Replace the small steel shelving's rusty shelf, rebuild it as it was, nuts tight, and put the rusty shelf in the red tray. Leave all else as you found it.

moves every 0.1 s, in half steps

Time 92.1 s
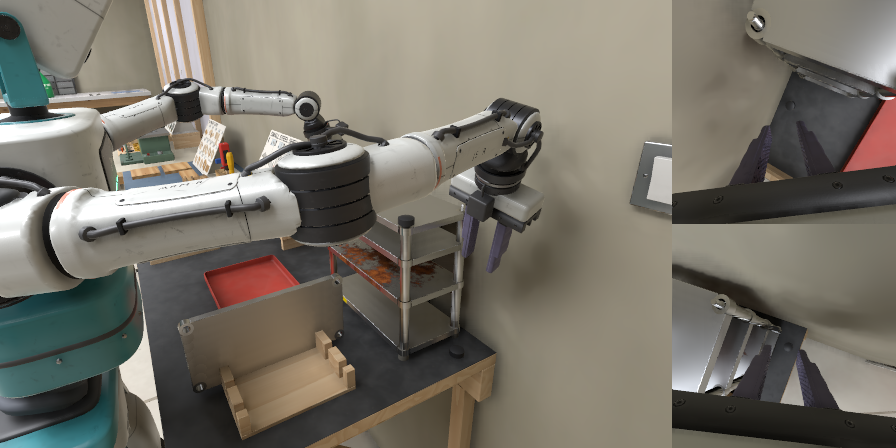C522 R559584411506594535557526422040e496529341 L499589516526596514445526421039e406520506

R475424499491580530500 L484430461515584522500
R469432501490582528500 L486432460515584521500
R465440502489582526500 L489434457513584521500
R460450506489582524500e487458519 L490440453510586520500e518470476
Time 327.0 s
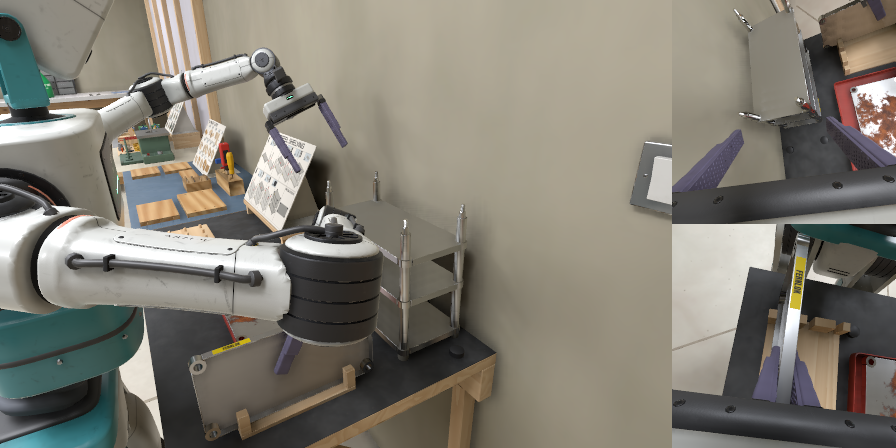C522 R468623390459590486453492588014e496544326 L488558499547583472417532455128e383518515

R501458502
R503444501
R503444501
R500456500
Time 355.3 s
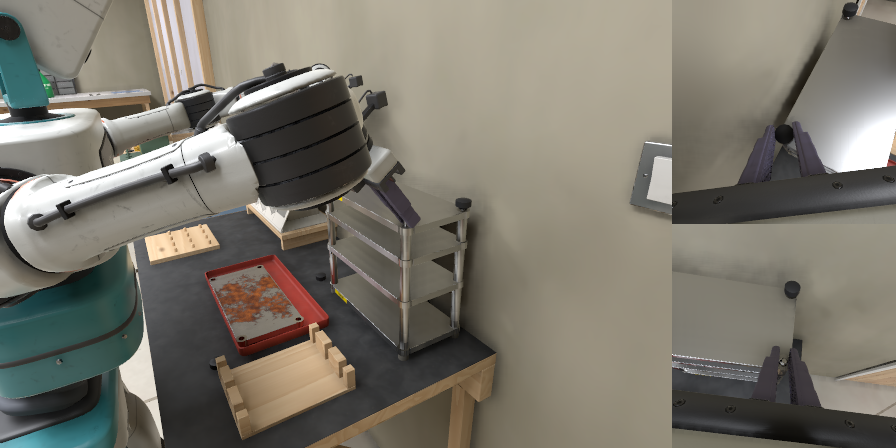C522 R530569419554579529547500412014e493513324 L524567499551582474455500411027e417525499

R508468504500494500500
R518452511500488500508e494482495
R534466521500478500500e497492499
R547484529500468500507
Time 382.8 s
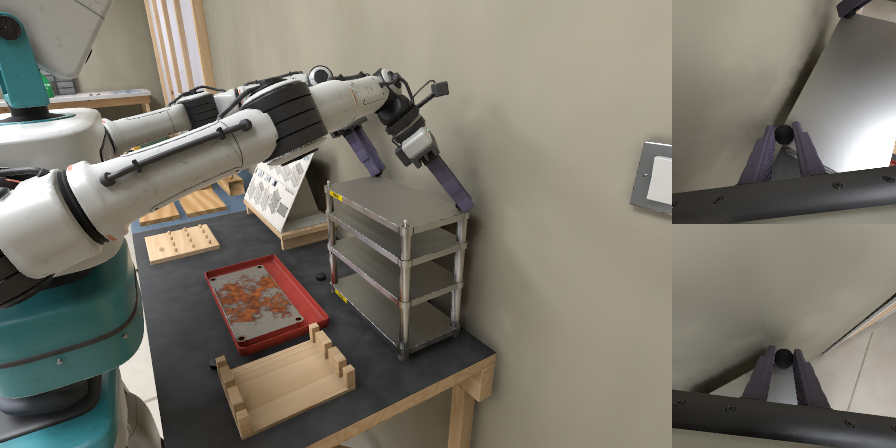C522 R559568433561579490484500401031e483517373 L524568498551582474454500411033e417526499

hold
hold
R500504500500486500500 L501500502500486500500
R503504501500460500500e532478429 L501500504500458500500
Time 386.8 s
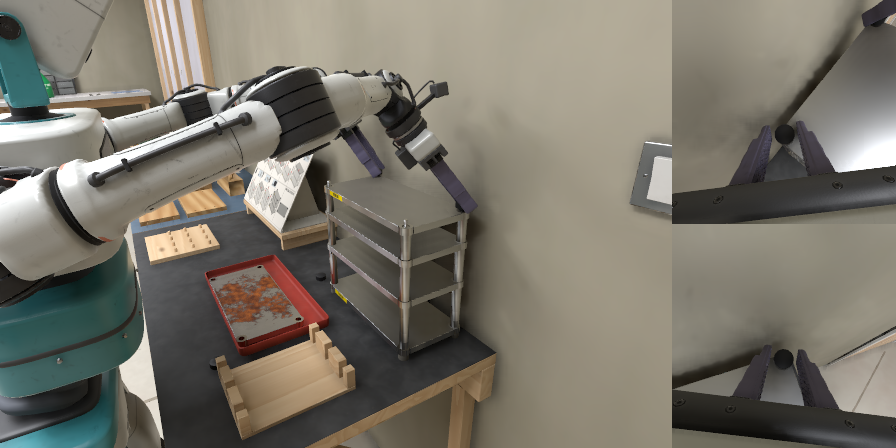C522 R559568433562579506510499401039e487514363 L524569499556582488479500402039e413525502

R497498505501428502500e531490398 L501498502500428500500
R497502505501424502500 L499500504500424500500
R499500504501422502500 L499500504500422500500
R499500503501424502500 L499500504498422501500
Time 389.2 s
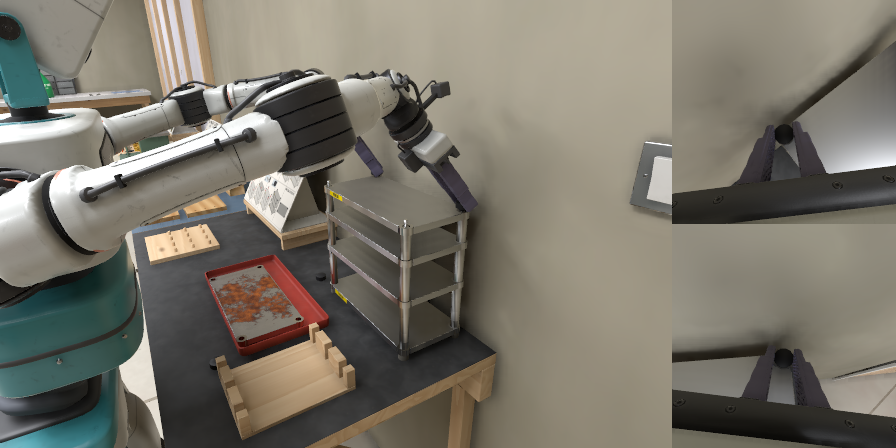C522 R559568434560579512520500402027e492515353 L524568499557582493488500401027e411523503

R503500495498572501500 L501500496500570500500
R501498496497560499512 L499500496502560499512
R499498496499532498500 L499500496502534499500
hold
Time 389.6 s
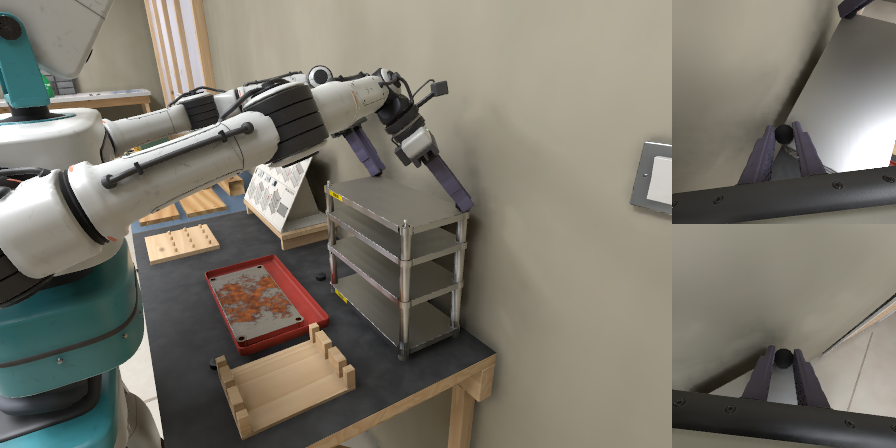C522 R559568433561579490484500401027e484518373 L524568499551582474455500411029e417526499

R499498498500500500500
hold
L501500502500500500500
R501502502498490501500 L501500502500492500500
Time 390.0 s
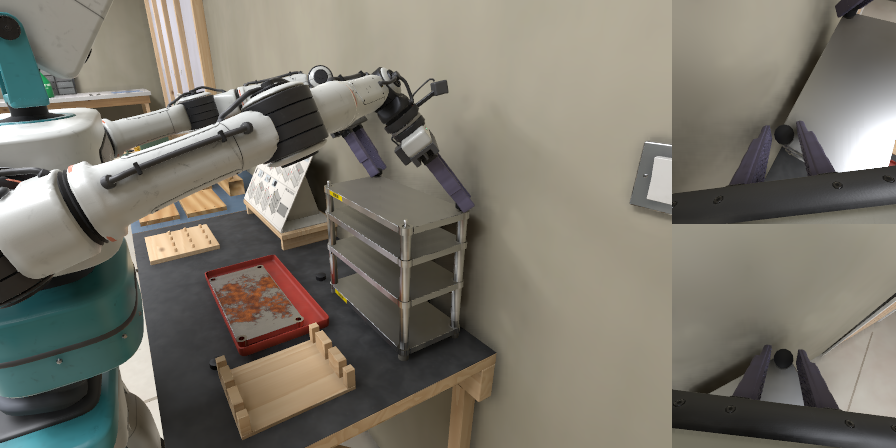C522 R559568433561579491485500401039e484518373 L524568498551582474455500410039e417526499

R503502501500466500500 L501500502500466500500
R501500502500442500500e542480401 L501500504500442500500
R499500503500432500500 L501498502500432500500
R497500505501426502500 L501498502500426500500
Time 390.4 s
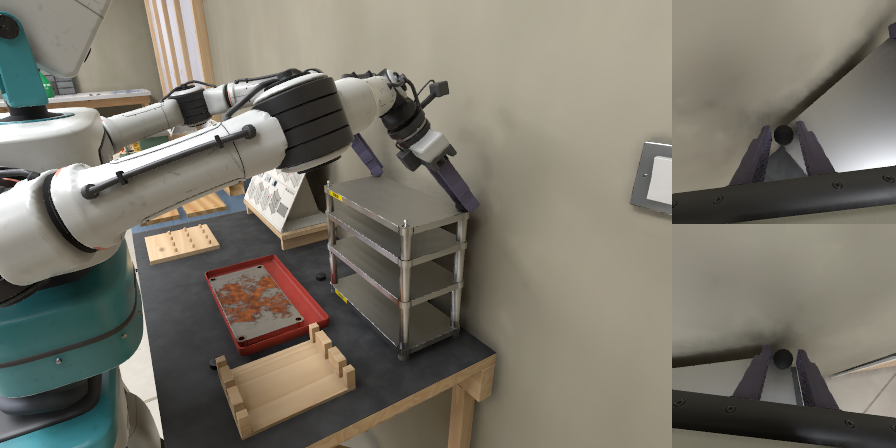C522 R559568434559579517529499404039e491515355 L524568499557582499498501400039e411523503

R497502505501422502500 L500502506500422500500e509458482
R497502505501422502500 L499500504500422500500
R497500503501424502500 L499498503499422498500
R497500503500424500500e509534470 L497500505497424499500
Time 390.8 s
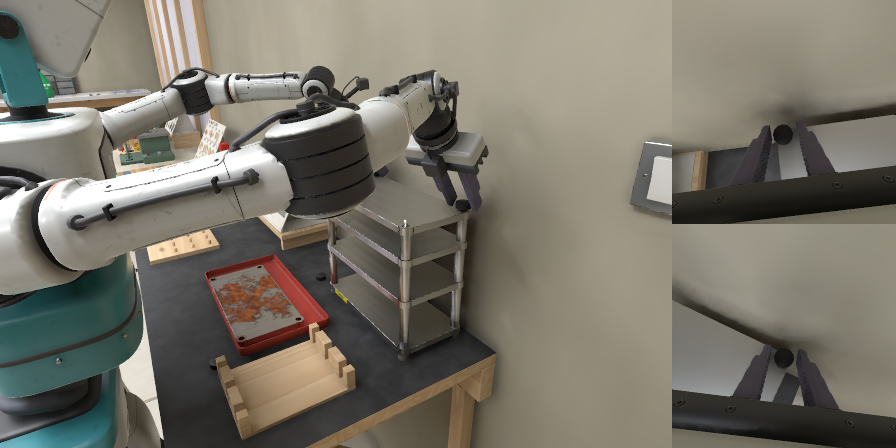C522 R558568435539579547577500436039e495521339 L524568500549582531554500416039e416515497

R499500503502428499500 L497502505498428501500
R499500503500432500500 L497500503500432500500
R497502503500436500461 L496500501500436500461e560504418
R495502504500456500500 L496500501500456500500
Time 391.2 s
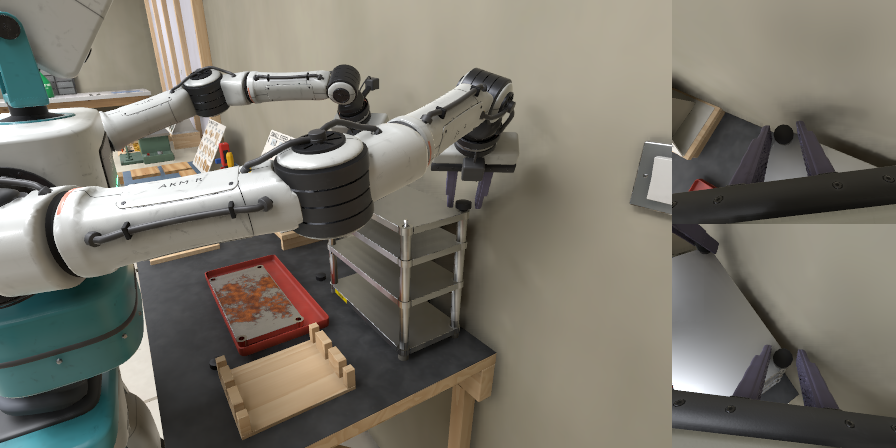C522 R558568435511579560598501480039e496527343 L523568501528582550588500452039e429515481

R496500501499482498500
hold
hold
hold
R502500499499502498500
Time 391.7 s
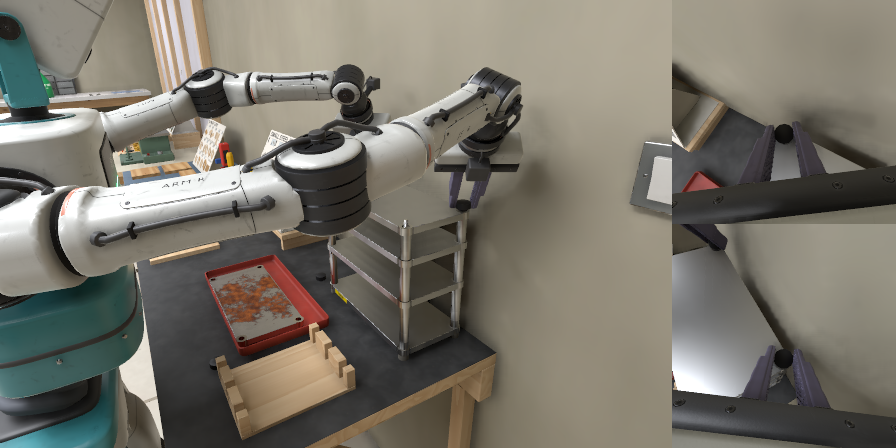C522 R558568435509579561599501484027e495528346 L523568501526582551589500455027e431515478

R504500499499524498500 L503500501500522500500
R506500498499550498500e505480448 L504500499500550500500
R503500497499562498500 L504500499500566500500
R505500496499568498500 L503500497500572500500e438498572
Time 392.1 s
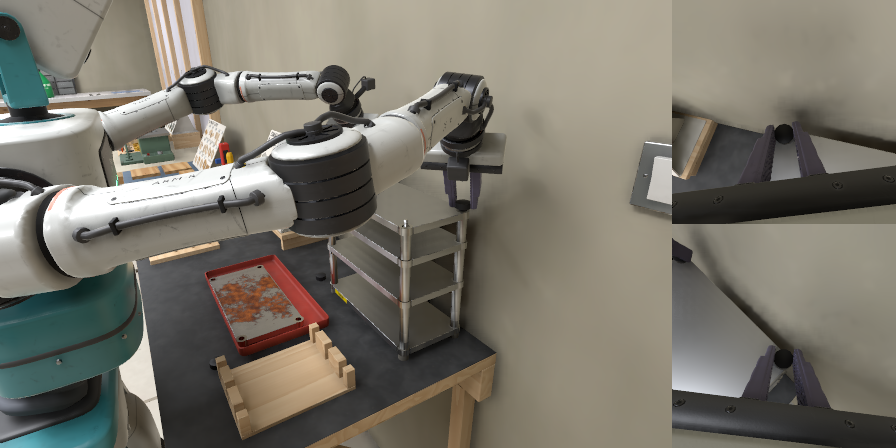C522 R558568435528579555589500454027e496524338 L523568501541582541571500429027e423514490

R505500496498574501500 L503500497501574502500
R505500496498578501500 L503500497500578500500
R503500495498580501500 L503500495500580500500
R502500493498580501500 L503500495502580499500
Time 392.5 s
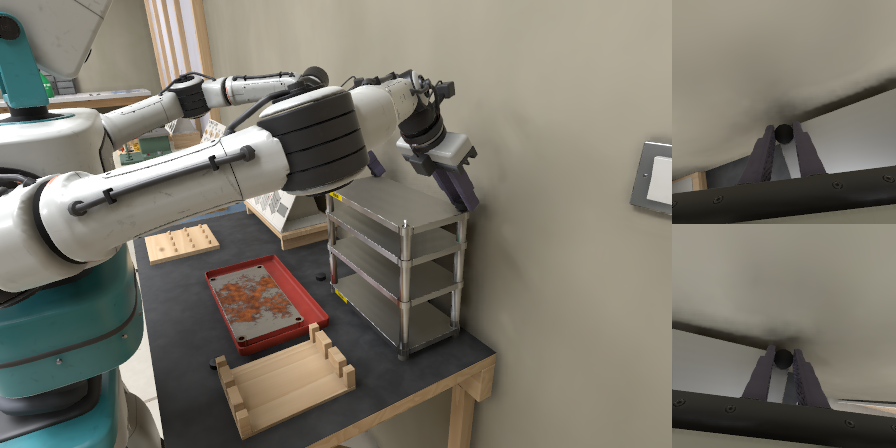C522 R559568434553579530549500413027e494516345 L524568500556582511519500402027e412519502

R502500493498578501500e470482599 L501500496502578499500
R502500493498574501500 L501500496502574499500
R500500494497570499500 L501500496502570499500
R498500494497550499500 L499500496502550499500
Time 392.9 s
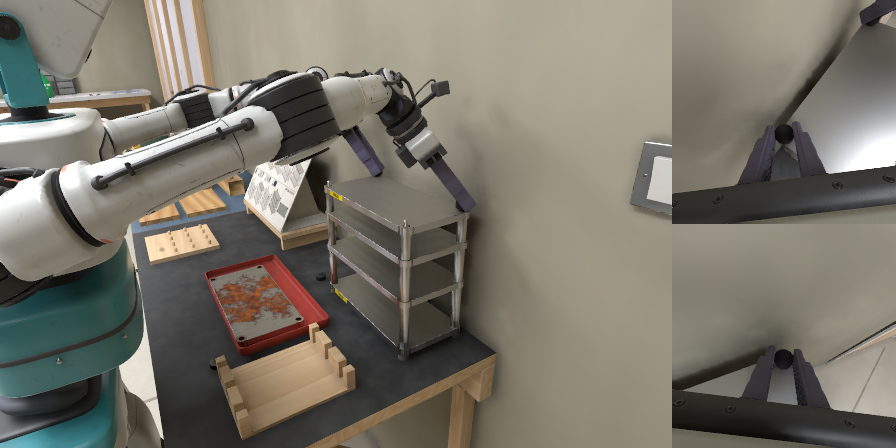C522 R560568433561579496493500400027e486516368 L524568499553582478463499407027e415526501

L499500498502522499500
hold
R499500498498500501500
hold
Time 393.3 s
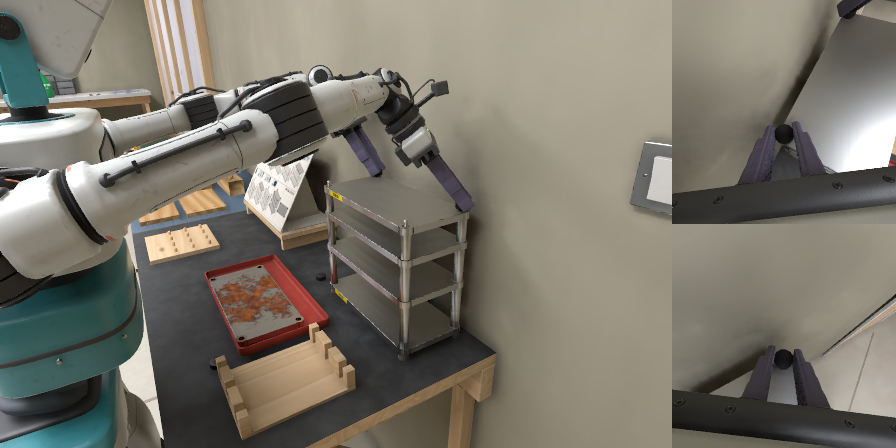C522 R559568433561579491484501401027e484517373 L524568498551582474455500411027e417527499

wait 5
R499502498
hold
hold
R499502498498500501512 L502500499502500499512
hold
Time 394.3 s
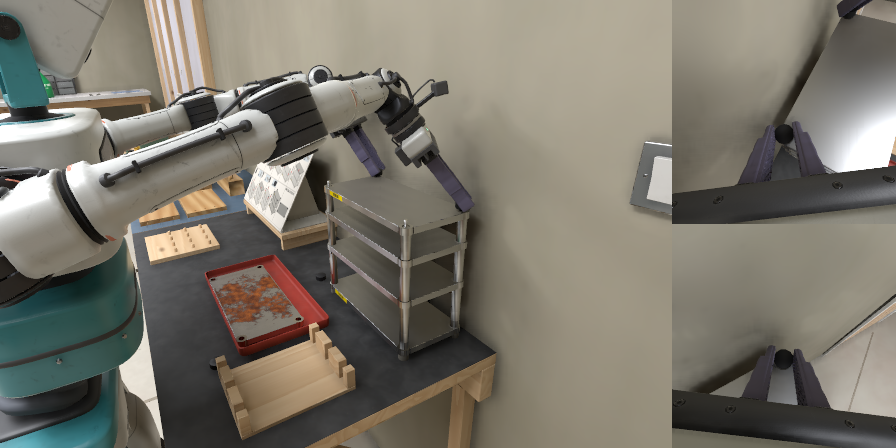C522 R559568433561579491484501401027e484517373 L524568498551582474455500411027e417527499

hold
hold
hold
hold
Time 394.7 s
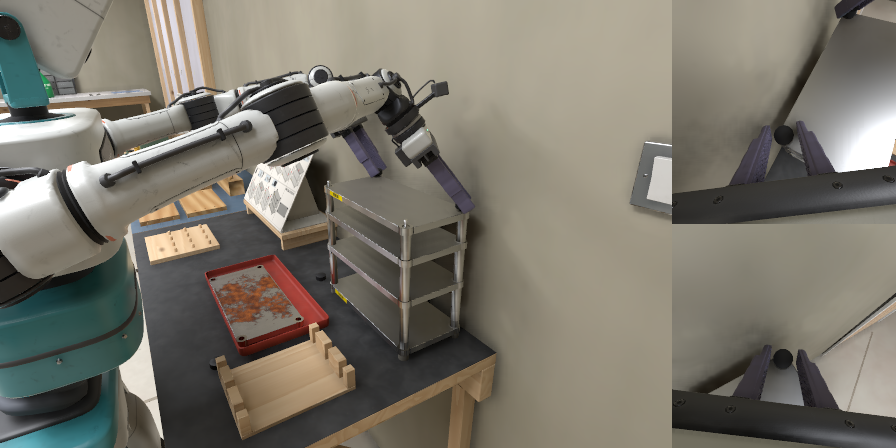C522 R559568433561579490484500401039e484517373 L524568498551582474455500411039e417527499

R499498503500494500500 L499500503500494500500
R501500504500468500500 L501500504500468500500e471486522
R501500502500444500500 L501500504500442500500
R498498501500432500500e538484392 L498500501500432500500
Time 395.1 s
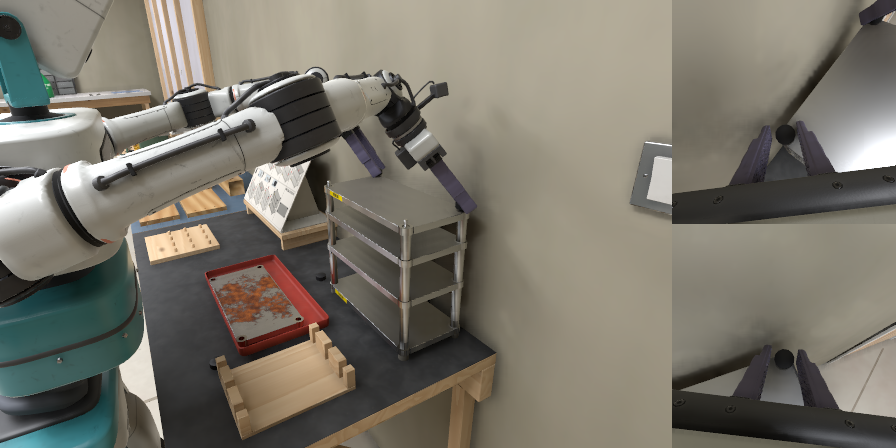C522 R559568433561579504507499400039e489515362 L524568499556582487477501403039e412524503

R499498504501426502500 L501500502500428500500
R497500505501422502500 L500500506498424501500
R497502505501422502500 L499500504497422499500e526460469
R497500503501424502500 L499500504500422500500
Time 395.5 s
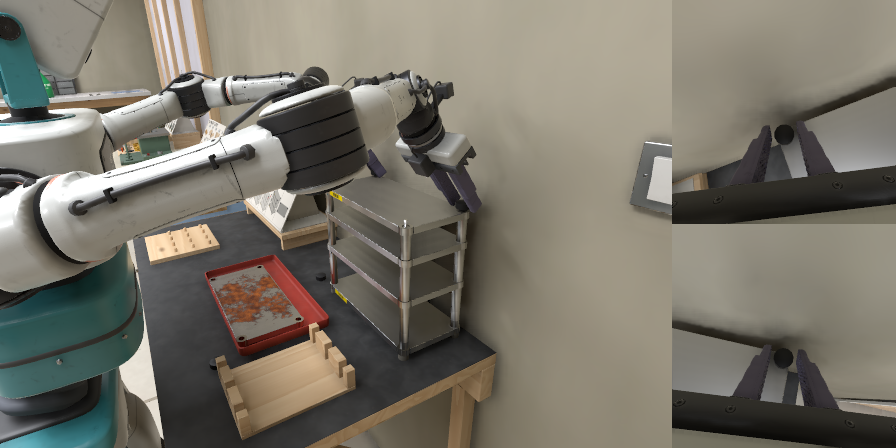C522 R559568434549579537561500421039e494518341 L524569500554582519533500405039e413516500

R497500503500424500500 L497500505500424500500
R499502503500428500500 L497500505500426500500
R499502503500432500500e501528516 L497500503500430500500
R497500503500434500461 L496502501500434500461
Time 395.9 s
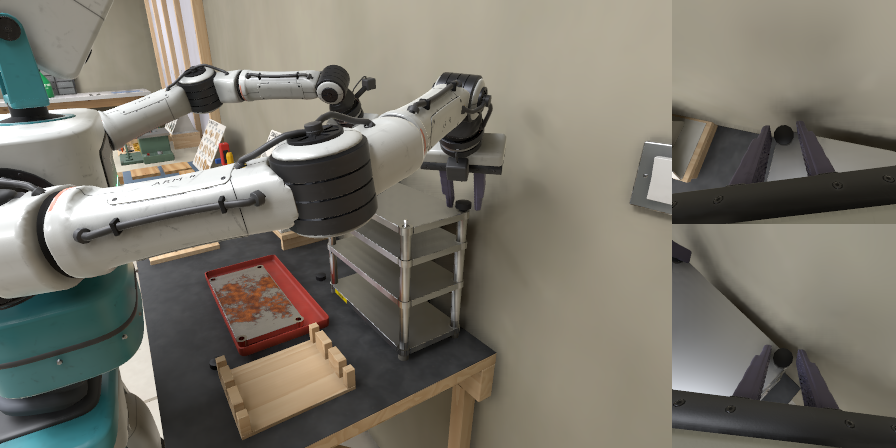C522 R558568435522579557593500464039e496526339 L523568501536582545578500438039e426514485

R496498501502454499500 L496500501500456500500
R496502501501480497500 L498500501500482500500
hold
L500500500500502500500
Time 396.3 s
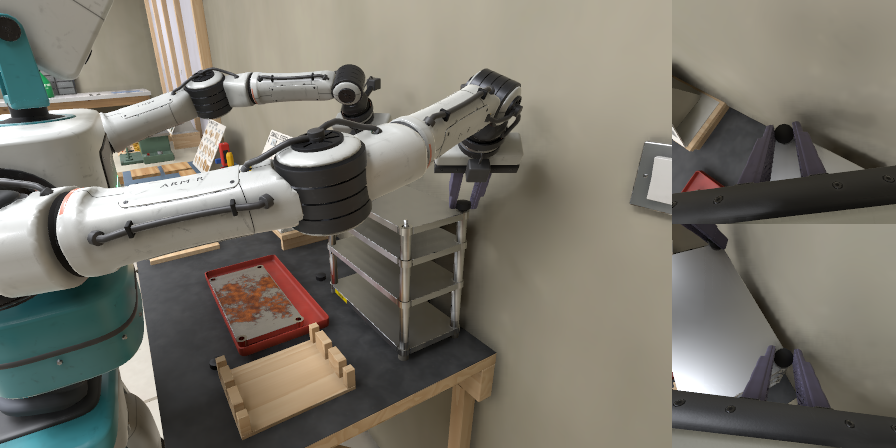C522 R558568435509579561599500485028e495528345 L523568501526582551589500455027e431515477

R504500501498520501500 L502500499500522500500e480486529
R504500501497548499500 L504500499500548500500
R504500499499564498500 L504500499500564500500
R505500496500568500500 L503500497500570500500
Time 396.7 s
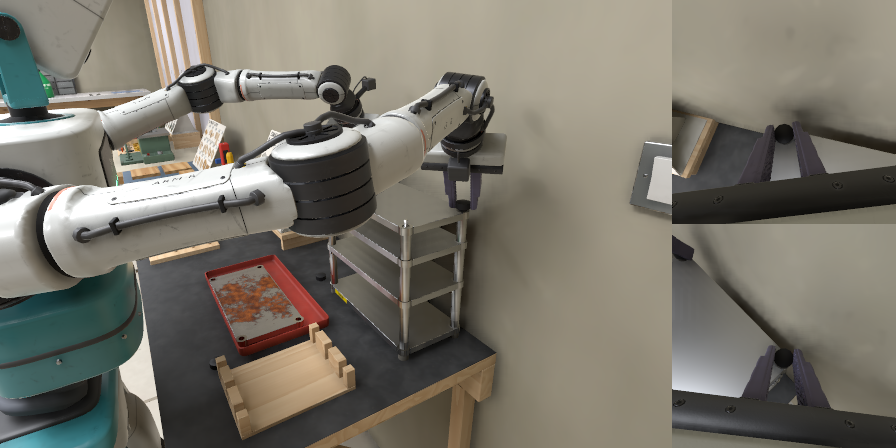C522 R558568435527579555589500455027e496525338 L523568501540582541572500430027e423513489

R505500496500572500500e490454507 L503500497500574500500e442512568
R503500497499578498500 L503500497500578500500
R503500495498580501500 L503500495500580500500
R505500494498580501500 L503500495500578500500
